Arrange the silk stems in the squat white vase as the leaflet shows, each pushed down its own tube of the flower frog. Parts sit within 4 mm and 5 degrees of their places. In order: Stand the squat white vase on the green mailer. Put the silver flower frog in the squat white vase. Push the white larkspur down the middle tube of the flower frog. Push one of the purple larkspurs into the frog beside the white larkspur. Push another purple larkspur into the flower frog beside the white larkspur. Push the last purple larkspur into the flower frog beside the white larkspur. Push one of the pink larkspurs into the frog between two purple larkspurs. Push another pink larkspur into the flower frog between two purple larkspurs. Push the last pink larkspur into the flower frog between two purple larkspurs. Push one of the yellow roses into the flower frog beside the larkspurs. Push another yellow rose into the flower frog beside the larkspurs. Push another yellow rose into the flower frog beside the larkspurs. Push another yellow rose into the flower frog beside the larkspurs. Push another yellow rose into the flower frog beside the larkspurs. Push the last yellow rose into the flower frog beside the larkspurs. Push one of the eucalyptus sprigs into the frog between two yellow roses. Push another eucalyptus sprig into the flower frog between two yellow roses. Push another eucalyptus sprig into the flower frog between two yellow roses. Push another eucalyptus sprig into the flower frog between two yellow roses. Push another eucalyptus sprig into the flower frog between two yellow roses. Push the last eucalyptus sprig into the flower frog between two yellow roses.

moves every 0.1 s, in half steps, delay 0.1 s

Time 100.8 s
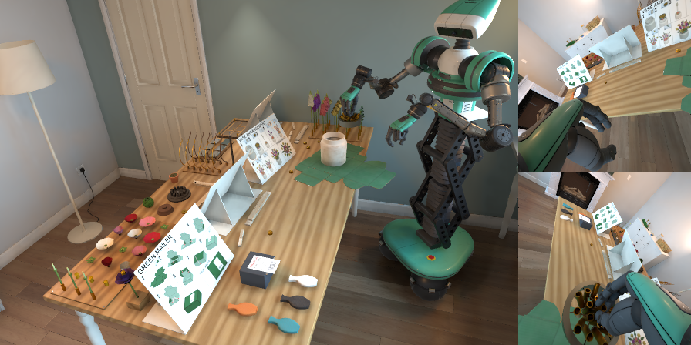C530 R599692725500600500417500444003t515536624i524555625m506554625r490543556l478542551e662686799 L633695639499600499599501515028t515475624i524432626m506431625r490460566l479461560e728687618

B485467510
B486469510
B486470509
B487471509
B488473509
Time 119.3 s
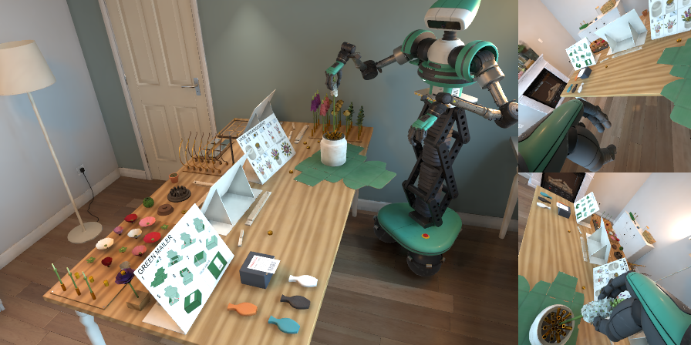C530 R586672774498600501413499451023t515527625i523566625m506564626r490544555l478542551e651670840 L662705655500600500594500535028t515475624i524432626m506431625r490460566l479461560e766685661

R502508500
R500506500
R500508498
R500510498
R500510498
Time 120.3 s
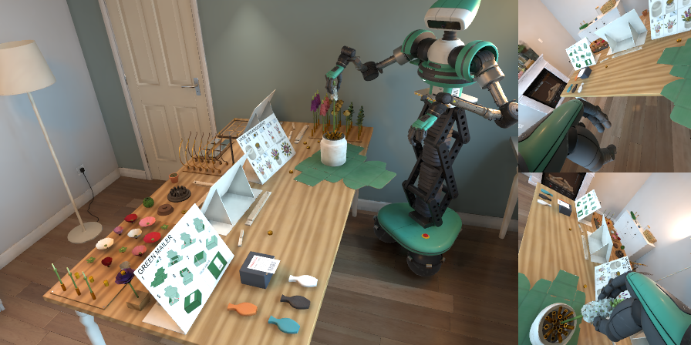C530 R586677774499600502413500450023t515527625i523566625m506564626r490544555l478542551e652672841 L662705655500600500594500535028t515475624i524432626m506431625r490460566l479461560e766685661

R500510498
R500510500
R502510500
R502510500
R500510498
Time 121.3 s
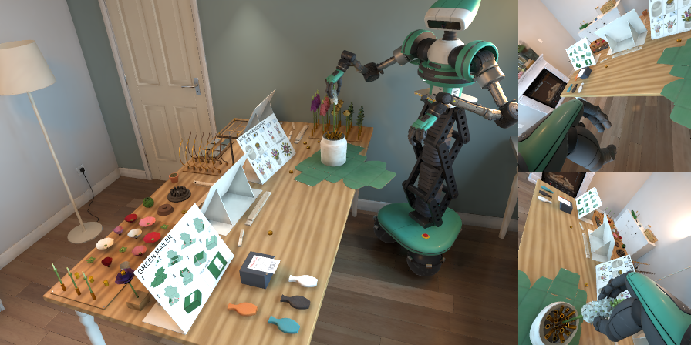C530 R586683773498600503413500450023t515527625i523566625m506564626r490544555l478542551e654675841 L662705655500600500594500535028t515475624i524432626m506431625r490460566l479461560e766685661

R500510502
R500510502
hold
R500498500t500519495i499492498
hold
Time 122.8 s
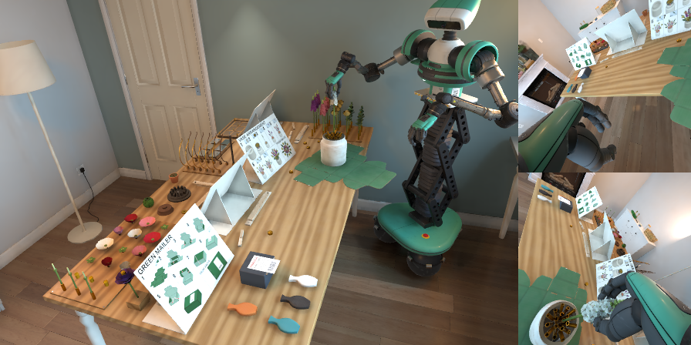C530 R586685775498600503413500450027t514525625i524567625m506566626r490544555l478542551e655675843 L662705655500600500594500535028t515475624i524432626m506431625r490460566l479461560e766685661

Rt500498500i500503500m500502500
Rt500495500i500506500m500507500r500499501l500499501
Rt500493500i500508501m500508500r500499502
Rt501495499i500504500r500498506l500499504
Rt501498500m500502500r500499504l501499503
R500496500r500498507l501499506
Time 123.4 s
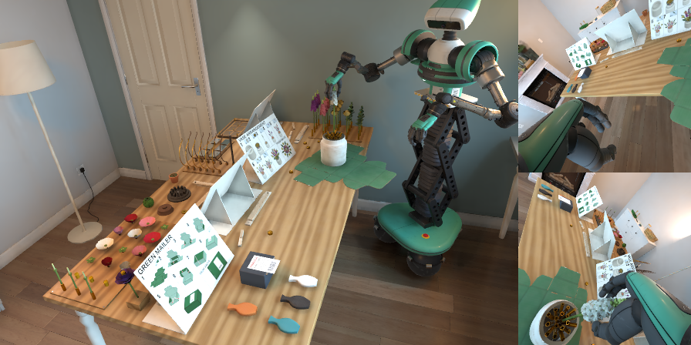C530 R586685775499600503413500450041t515519624i524575625m506575626r490542559l478540553e655675843 L662705655500600500594500535028t515475624i524432626m506431625r490460566l479461560e766685661

R500480500m500500499
R500460500r500499505l501500504
R500432500
R500414500l500500501
R499414510
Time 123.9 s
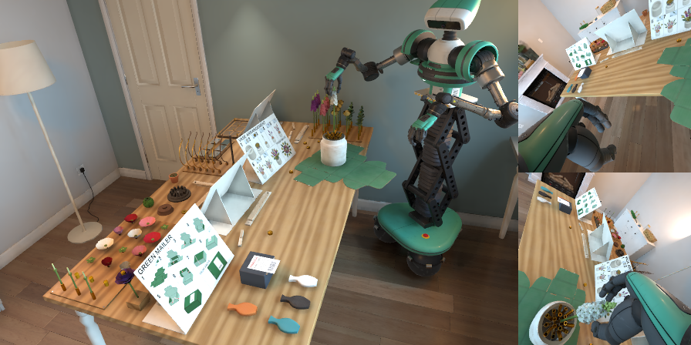C530 R586677775498600503413500450041t515519625i524574625m506575625r490540566l479539559e652672841 L662705655500600500594500535028t515475624i524432626m506431625r490460566l479461560e766685661

R496430524498502498500t500497499i500503500m500503500
R486468557498504496500i500504500m500504500
R478506588498502496500t500497500
R476528602496502496500
R476534602496504496500
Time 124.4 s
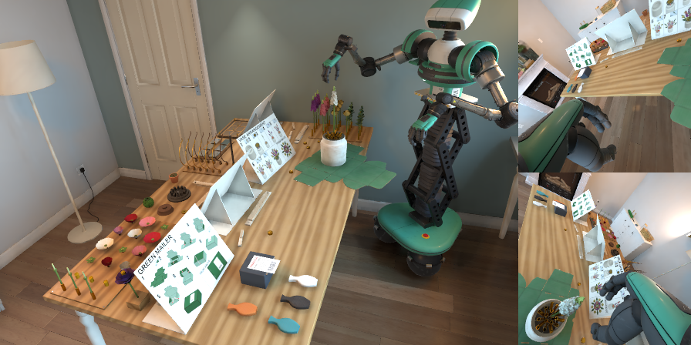C530 R582665789501600502412501452048t515516624i524578625m506579625r490540566l478539559e652667848 L662706655500600500594500535028t515475624i524432626m506431625r490460566l479461560e766685661

R475538600498504496500
R477538598500502496500
R479538596500502496500
R479540596500504498500
R479542598500506498500
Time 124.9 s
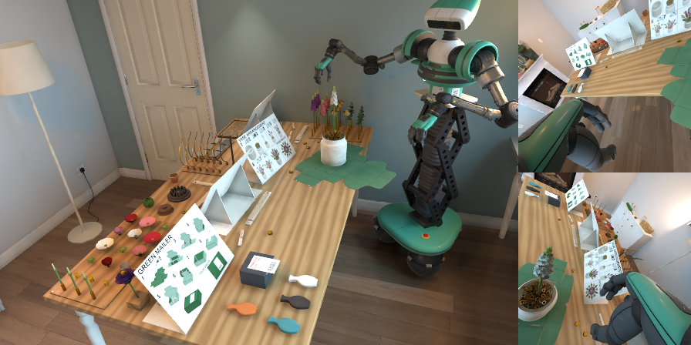C530 R576674813504600500411504454048t515515624i524578625m506579625r490540566l478539559e659668858 L662705655500600500594500535028t515475624i524432626m506431625r490460566l479461560e766685661

R481542600500506498500
R485542597
R489542595500504500500
R491542597502506502500
R493542599502508502500
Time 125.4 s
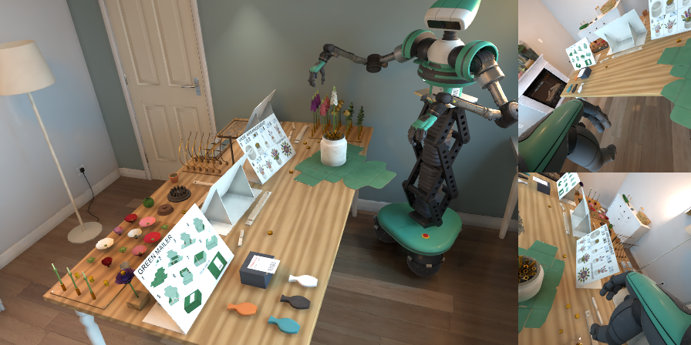C530 R571686842505600499409504458048t515515624i524578625m506579625r490540566l478539559e667667867 L662705655500600500594500535028t515475624i524432626m506431625r490460566l479461560e766685661

R497542598502508502500
R499544596502506504500
R501548596502506504500
R503550594502506504500
R504554582502506504500
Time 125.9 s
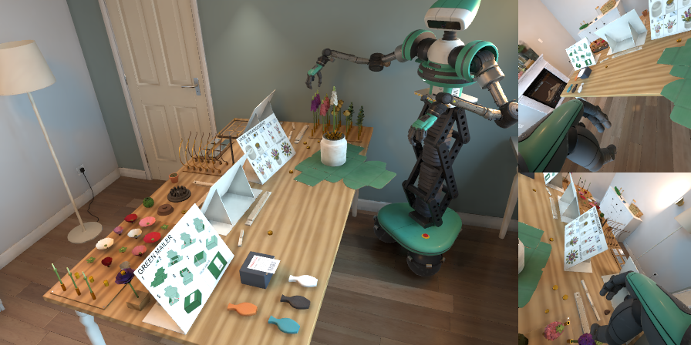C530 R570698869503600500407502464048t515515624i524578625m506579625r490540566l478539559e671668870 L662705655500600500594500535028t515475624i524432626m506431625r490460566l479461560e766685661

R505556568500506504500
R503550544
R500538522502502502500
R498520506
R500506500
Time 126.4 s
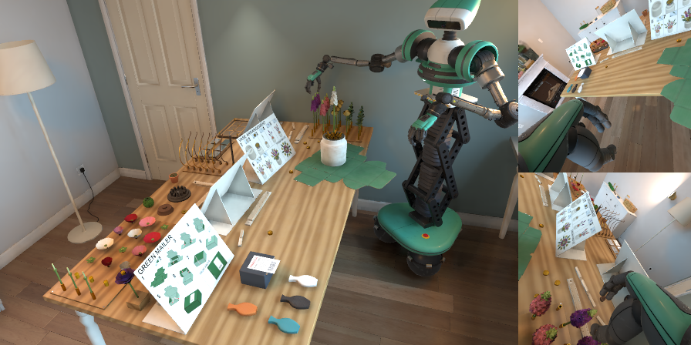C530 R570710883500600500405500467048t515515624i524578625m506579625r490540566l478539559e672669870 L662705655500600500594500535028t515475624i524432626m506431625r490460566l479461560e766685661

hold
hold
R500516498
R498534498
R498550498
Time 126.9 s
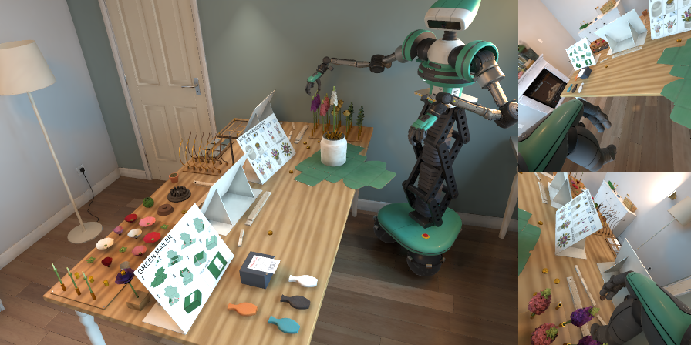C530 R570715883500600500405500468048t515515624i524578625m506579625r490540566l478539559e672671869 L662705655500600500594500535028t515475624i524432626m506431625r490460566l479461560e766685661

R498558498
R500564498
R502560500t500504500i500497500m500498500
R502550500t500506500i500495500m500495500
R500536500
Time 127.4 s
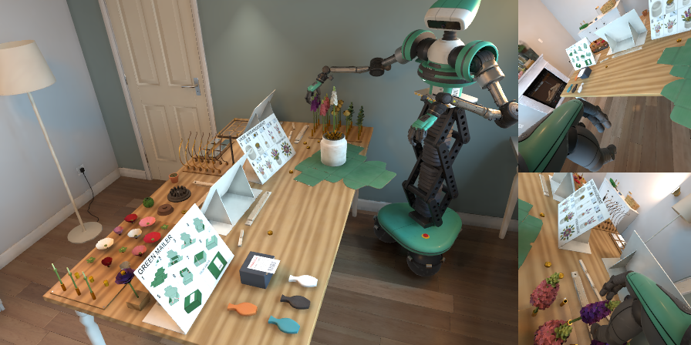C530 R570729883500600500405500468045t515517624i524577625m506578625r490540566l478539559e670674865 L662705655500600500594500535028t515475624i524432626m506431625r490460566l479461560e766685661

R500518498t500505500i500496500m500496500
R500504500t500504500i500496500m500496500
Rt500504500i500496500m500496500
Rt500504500i500496500m500496500
Rt500504500i500496500m500496500
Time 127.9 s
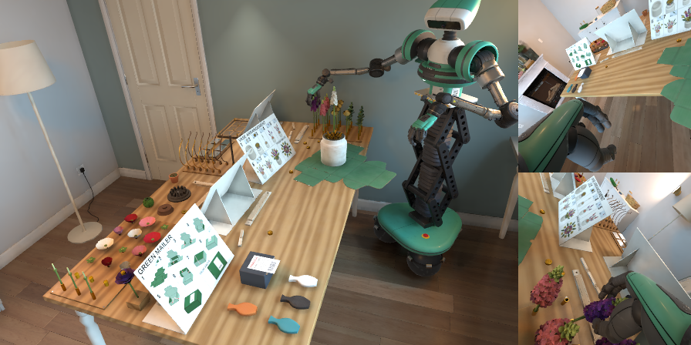C530 R570733883500600501405500468031t515524625i524570625m506571625r490540566l478539559e669675864 L662705655500600500594500535028t515475624i524432626m506431625r490460566l479461560e766685661

R500500500t500505500i500496500m500496500
Rt500500499i500496500m500501500
Ri500496500m500501500
R500500500500500498500i500498500
Rt501509498i499498499m500496499r500500499
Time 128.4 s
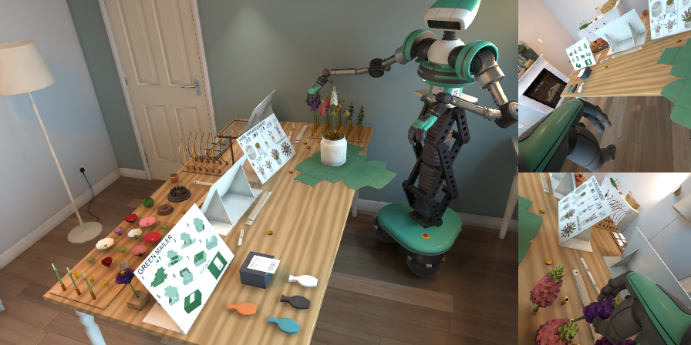C530 R570733883501600501405501468027t515525624i524564625m506570625r490540566l478539559e669675863 L662705655500600500594500535028t515475624i524432626m506431625r490460566l479461560e766685661

R500490500t501515497i499497499m500493498r500500497l501500497
R500474500t501512498m500495499
R500458502t501511498i499495499m500494498r500500497
R502448502t501513497i499493498m499492497r500500497l501500498
R500448500t501514497l500500498
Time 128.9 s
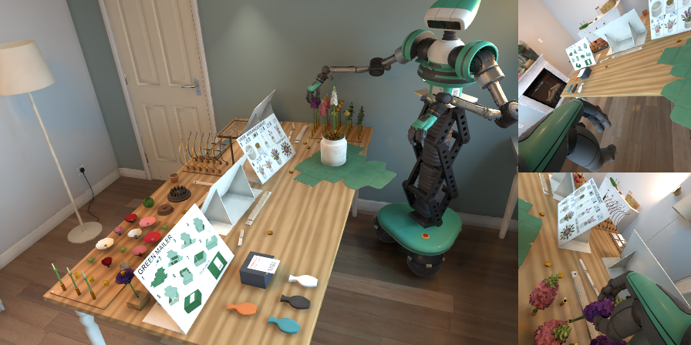C530 R570727883501600501405501468024t516528624i524565625m507569625r491540563l479539556e670674865 L662705655500600500594500535028t515475624i524432626m506431625r490460566l479461560e766685661

R500456500r500500497l500500498
R500472500r500500497l500500498
R500488500500500500500l500501498
Rt500514496r499501498l500501498
hold
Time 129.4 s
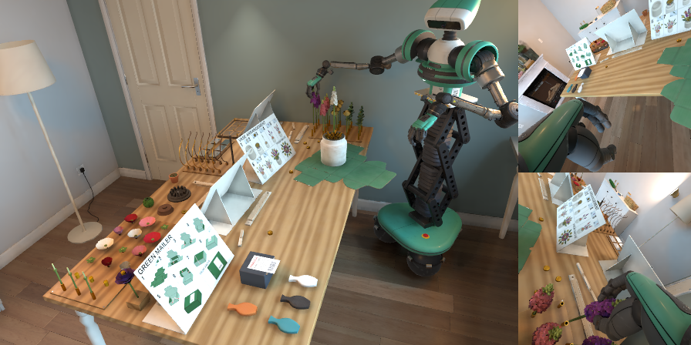C530 R570719882501600501405501468023t515528624i524565625m506569625r491540559l479540553e671672868 L662705655500600500594500535028t515475624i524432626m506431625r490460566l479461560e766685661

hold
R500482496502498500500r500501498l500501499
R499462486502496502500
R497446464504494502500
R498440440506492500500r500502499
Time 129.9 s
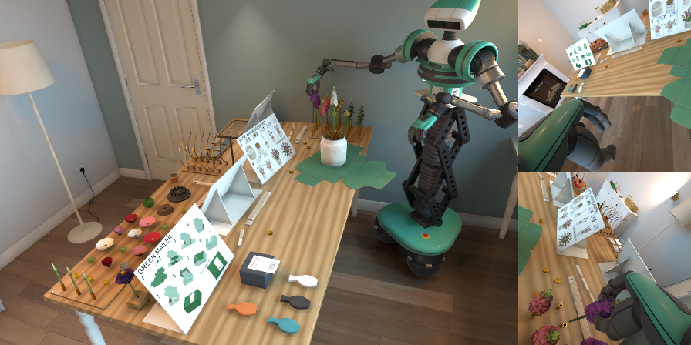C530 R570713880500600502406501466023t515529624i524565625m506569625r490541556l478541551e672671869 L662705655500600500594500535028t515475624i524432626m506431625r490460566l479461560e766685661

R498440422508492499500t501515496i499493498m500491498
R501448410506490500500t501517495i499492498m500490497
R505454403506490500500t502519494i499491498e500496502
R509460401506490500500t502520493i498491497m500489496
R515462401506490500500
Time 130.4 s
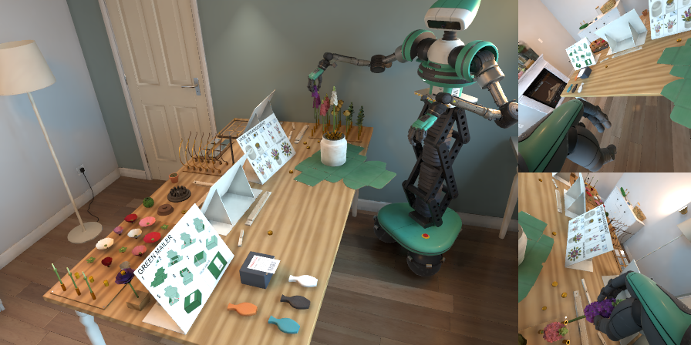C530 R571698854499600510410504457023t515529624i524564625m506569625r490543556l478541551e672670870 L662705655500600500594500535028t515475624i524432626m506431625r490460566l479461560e766685661

R521466402504490500500
R529468404504490500500
R537468405504490500500
R545468408504490502500
R550470412502492502500
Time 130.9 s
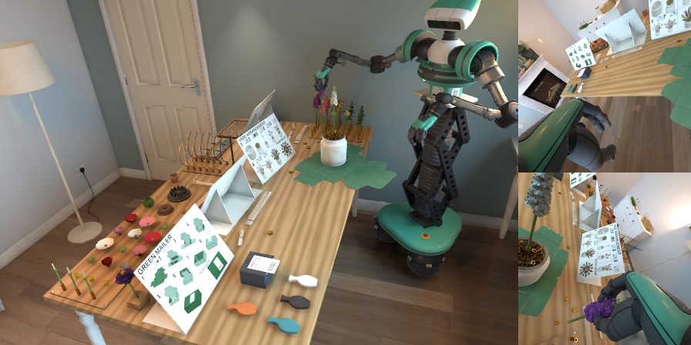C530 R580690828497599515414505449023t515529624i523564625m506568625r490543556l478541551e671671868 L662705655500600500594500535028t515475624i524432626m506431625r490460566l479461560e766685661

R554474414502492500500
R556474414502490502500
R556474412502490502500
R556476412502492502500
R551478408502492502500
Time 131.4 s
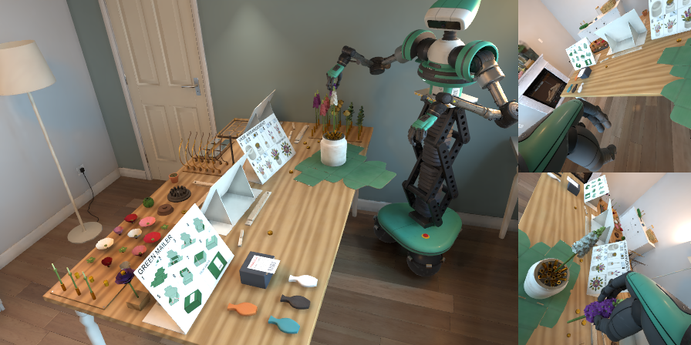C530 R594684807494598517418505443023t515529624i523564625m506568625r490543556l478541551e670672866 L662705655500600500594500535028t515475624i524432626m506431625r490460566l479461560e766685661

R545482406500492502500
R535484401500492502500
R524488396502492502500
R510492393502492502500
R498498394502494504500t501516496i499492498m500490497
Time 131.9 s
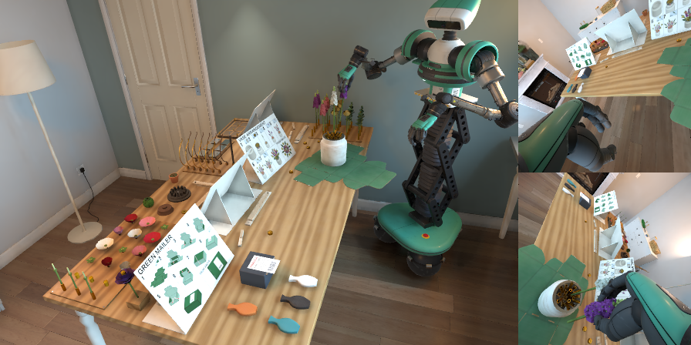C530 R604680777491598518423505437023t515529624i523564625m506568625r490543556l478541551e658675848 L662705655500600500594500535028t515475624i524432626m506431625r490460566l479461560e766685661

R489506403502494504500t500513497i500494499m500492497
R484516415502494504500t500515496i499493498m500490497
R481526439502494502500t501518494i499492497m500490496
R481532461500496502500t502520493i499491497m500489495
R487534485500496502500
